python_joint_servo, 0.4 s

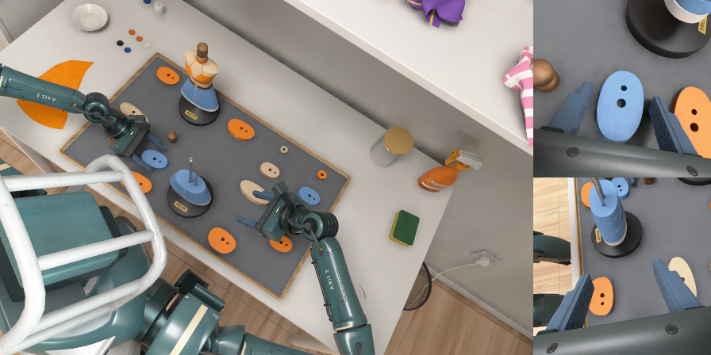R joints 108 77 -107 123 -50 58 -54, 361 -178 173, 1 71 -70, 100 -2 -1, 67. L joints 93 63 -120 119 -65 29 -53, 381 131 23, 8 -70 -71, -99 -11 0, 64. Torso joints 328. Base. Camera 60 -212 1074, 40 4 -92, 51 -84 18
right.servo_j([1.882, 1.344, -1.859, 2.150, -0.881, 1.011, -0.949])
right.gripper.move(0.067)
left.servo_j([1.617, 1.100, -2.096, 2.076, -1.134, 0.502, -0.923])
left.gripper.move(0.064)
torso.move(0.328)
base.move(0.000, 0.000, 0.000)

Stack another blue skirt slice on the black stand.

left.gripper.move(0.060)
